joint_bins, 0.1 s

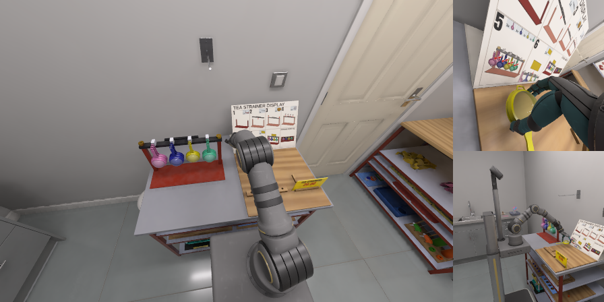R joints -11 49 -11 84 137 -38 -86, 595 -54 879, -2 -1 -100, 55 -83 0, 65, tips 13 3 104, 18 81 105, 3 81 105. Torso joints 581. Base. Head -8 47. Camera 19 148 1553, 67 -9 -73, -14 -99 0

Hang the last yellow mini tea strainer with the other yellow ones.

123 121 124 142 117 135 116 159 128 128 128 128 128 128 128 128 128 129 128 128 128 128 128
